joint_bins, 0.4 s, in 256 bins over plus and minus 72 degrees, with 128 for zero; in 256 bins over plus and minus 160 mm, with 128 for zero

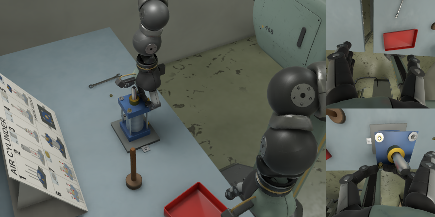R joints 116 28 -122 112 -63 15 -102, 489 -135 156, 0 1 -100, 5 -100 -1, 8, tips 0 -14 129, 23 99 133, 0 12 131, -23 102 130. L joints -33 139 32 90 -77 39 -148, 537 401 340, 0 0 -100, 0 -100 0, 126, tips 0 76 145, 23 -74 147, 0 -74 147, -23 -74 147. Torso joints 815. Base. Camera 866 606 996, -35 -60 -72, -88 47 4

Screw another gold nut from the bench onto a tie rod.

128 128 128 128 128 128 128 0 128 129 127 128 128 128 128 125 127 128 128 128 128 128 128 128 128 128 128 255 128 128 128 128 128 128 128 128 128 128 128 128 128 128 128 128
